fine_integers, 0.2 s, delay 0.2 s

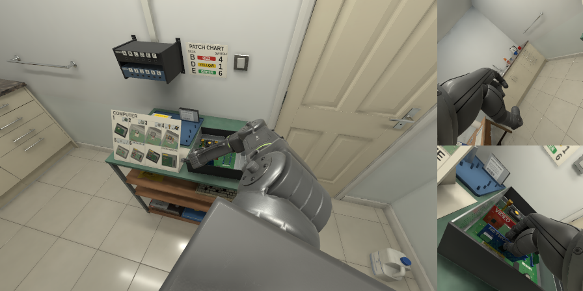R 446 -528 70, 5 -15 -99, 32 -93 16, 0, tips 12 34 104, 20 42 105, 5 42 105, -9 36 47, -19 35 43. L 530 300 378, 41 8 -91, -90 15 -40, 28, tips 13 -11 91, 13 -67 92, 5 -36 62, -8 -34 55, -18 -33 50. Base. Head -60 46. Camera 93 -70 774, 35 -61 -72, -87 -50 0
44569,-52784,7022,29415,4873,348,0,1182,3416,10358,1961,4196,10501,516,4225,10549,-890,3608,4750,-1872,3473,4318,52996,30016,37780,-18102,20687,-3054,2797,1334,-1113,9102,1292,-6720,9181,541,-3619,6237,-827,-3411,5520,-1803,-3254,5034,0,0,0,-10508,7986

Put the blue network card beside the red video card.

44526,-52512,5907,29427,4888,345,0,1872,7317,7610,1333,2130,9225,302,2159,9087,-890,3608,4650,-1778,3554,4243,52974,30073,37781,-18093,20681,-3056,2852,1252,-1052,9109,1274,-6730,9182,542,-3621,6247,-829,-3414,5521,-1784,-3251,5039,10,-6,1,-10489,7990
